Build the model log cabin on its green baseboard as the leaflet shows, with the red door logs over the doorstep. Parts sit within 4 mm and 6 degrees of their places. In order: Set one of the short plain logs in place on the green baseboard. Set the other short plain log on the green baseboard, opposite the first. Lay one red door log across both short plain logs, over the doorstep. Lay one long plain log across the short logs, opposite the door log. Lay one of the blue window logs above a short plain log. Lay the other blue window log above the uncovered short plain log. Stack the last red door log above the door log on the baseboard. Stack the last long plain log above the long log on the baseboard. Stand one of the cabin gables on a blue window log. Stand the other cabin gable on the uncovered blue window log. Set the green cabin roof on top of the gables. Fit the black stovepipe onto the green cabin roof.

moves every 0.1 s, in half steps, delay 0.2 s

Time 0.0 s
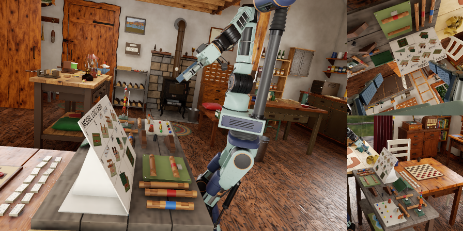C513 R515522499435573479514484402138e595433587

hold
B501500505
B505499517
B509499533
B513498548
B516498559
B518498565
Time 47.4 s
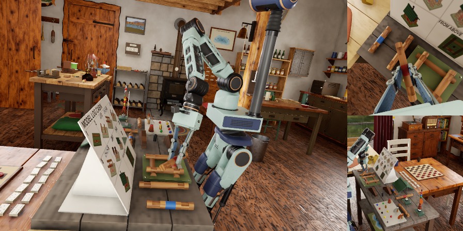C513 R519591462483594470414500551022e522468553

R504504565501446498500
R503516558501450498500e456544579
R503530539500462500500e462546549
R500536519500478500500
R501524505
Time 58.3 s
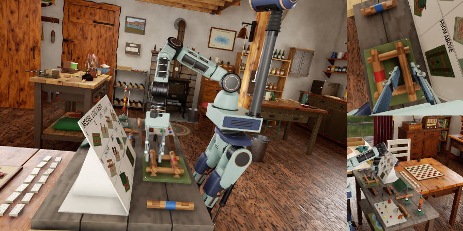C513 R498601482504594467401500488038e502490581

R525444443500544500500
R529460431500550500500
R530474425499552502500e546458411
R534482423497554501500
R534490423497554501500
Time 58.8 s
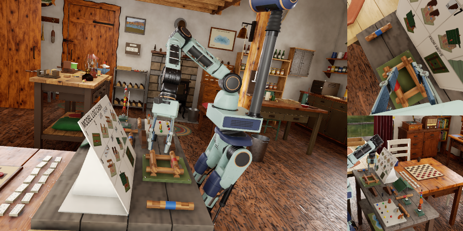C513 R503585470494594468402500520049e511475570

R534494423499552502500
R537498422499552502500
R537504422498554503500e550520404
R537508422498554503500
R534512423499552502500
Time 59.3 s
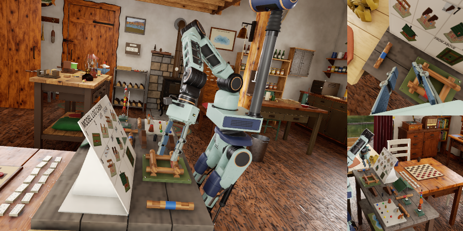C513 R513582449478594474424500565049e525471543

R532518422499552502500
R528526421498552503500
R521534424498548503500
R515542435496544502500
R505544456497528501500
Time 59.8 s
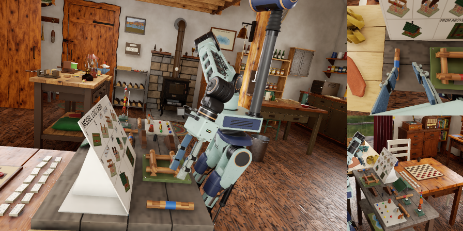C513 R522587427466593488465499594049e540486516

R494536478499512502500
R491518492
hold
R498500499
hold
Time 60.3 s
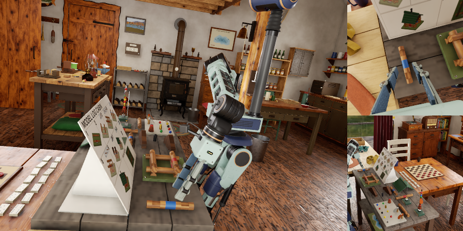C513 R524596417463593496488499599049e550505504

hold
hold
hold
R493520500
R487540499497500501500
R482548499
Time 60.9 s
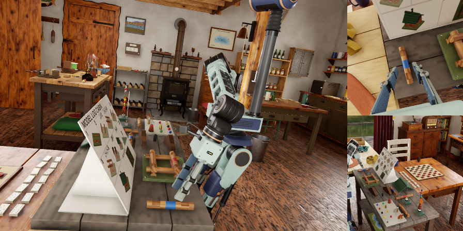C513 R523597417463593496487500599049e550504504

R482544499e491538495
R488532497500500500500
R492522498
R497510498
hold
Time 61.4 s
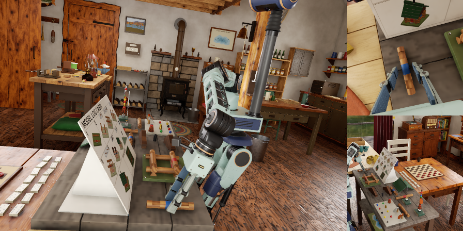C513 R519608417463593495488500599049e549512503

hold
R500500500500500500460
R500500500500500500460
R502500501500500500460
R500500500500500500464
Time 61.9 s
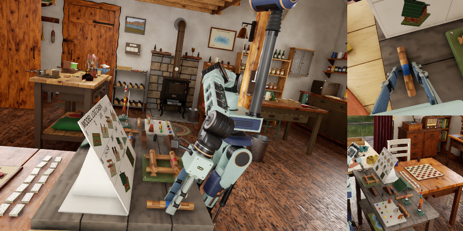C513 R519609416463593495488500599042e549514503

hold
R500500500
hold
hold
hold
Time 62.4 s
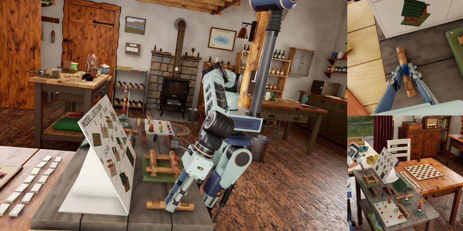C513 R519609416463593495488500599022e549514503

R500476500
R497450505
R488430525
R476428549
R466434570
R459448585e449414567
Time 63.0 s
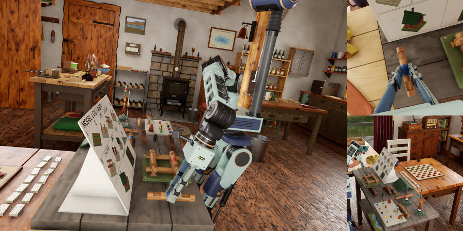C513 R518599418462593495487501599022e547505506

R455454592503500499500e452422574
R457460589e463430571
R464476576e473446558
R471498562e480468542
R480520537
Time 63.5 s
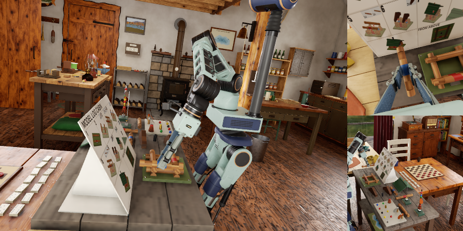C513 R507585440462592494487501599022e534481524

R492532514
R498524503
hold
hold
hold
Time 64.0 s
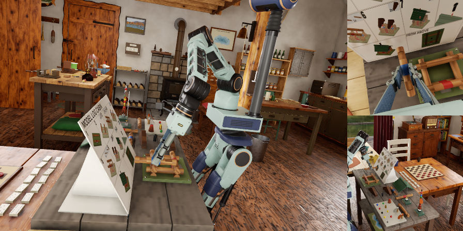C513 R502589449463593495487500599022e531478529

hold
R500500500 B496495499
B489487499
B482479498
B478474497
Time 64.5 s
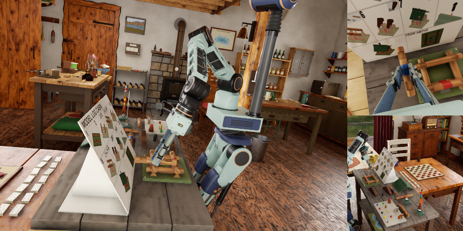C513 R503589451463593496487500599022e532478530

B477473497
B479476498
B484481498
B492490499
hold
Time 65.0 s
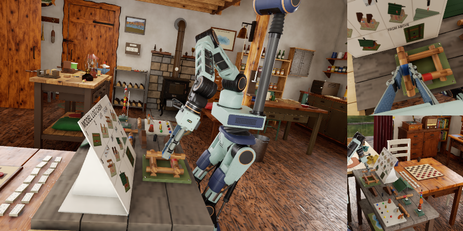C513 R511588465463593495488500599022e541478545

hold
hold
hold
hold
hold
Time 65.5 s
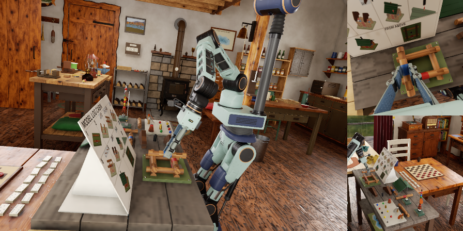C513 R512588468463593496488500599022e542478547

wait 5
R500514500
R498528499
R499534497497498501500
R501534498
R500530500
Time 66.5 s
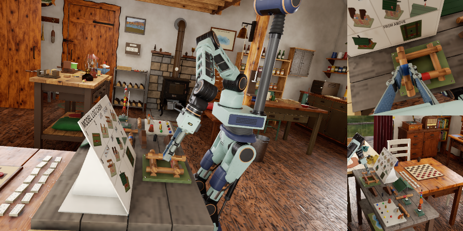C513 R512592468463593495488500599022e542480546

R501524498
R500518500
R499512502
hold
hold
